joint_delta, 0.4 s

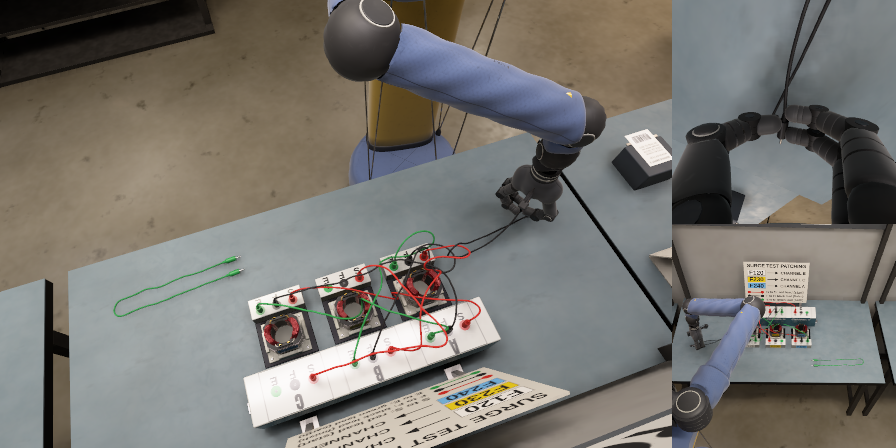R joints 87 13 -113 95 -63 -3 -50, 701 81 39, -3 8 -100, -76 -65 -3, 3, tips 0 -14 159, 15 10 160, -15 12 161. Torso joints 863. Base. Camera 1163 -426 992, -46 2 -89, 14 99 -5

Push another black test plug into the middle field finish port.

R502500502499497504500497t500507496i500495498m500494497
